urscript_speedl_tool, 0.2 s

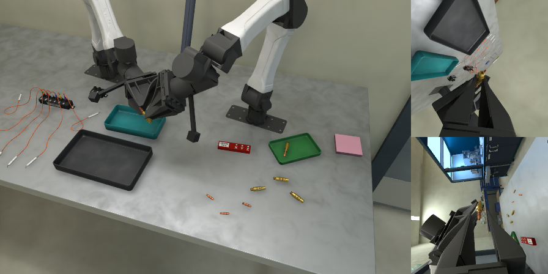R -175 579 653, 53 3 -84, -10 100 -2, 27. L -144 575 616, -85 52 11, -52 -78 -36, 11. Camera 763, 0 73 69, 100 0 0

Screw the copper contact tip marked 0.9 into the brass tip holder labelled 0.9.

speedl(in_tool([-0.001, 0.010, -0.003, -0.04, 0.00, -1.40]), a=5) # right
rq_move(164) # right
speedl(in_tool([0.000, 0.000, 0.000, 0.00, 0.00, 0.00]), a=5) # left
rq_move(235) # left
